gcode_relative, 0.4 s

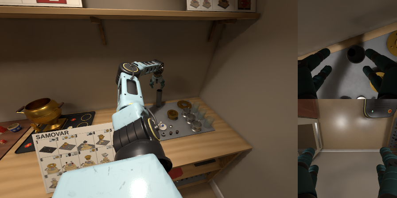R 331 -477 1205, 0 0 -100, 0 100 0, 112, tips 19 -66 131, 19 66 131, -19 66 131, -19 -66 131. L 297 817 1046, 14 38 -91, 94 -35 0, 61, tips 18 39 131, 19 -38 131, -19 -38 131, -19 39 131. Base. Head 78 36. Camera 70 87 1457, 17 79 -59, 98 -21 0

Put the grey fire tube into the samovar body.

T1 G91 G1 X0.1 Y0.3 Z0.1
T2 G91 G1 X13.7 Y1.7 Z-9.0 A-0.3 B0.4 C0.3 S61.2
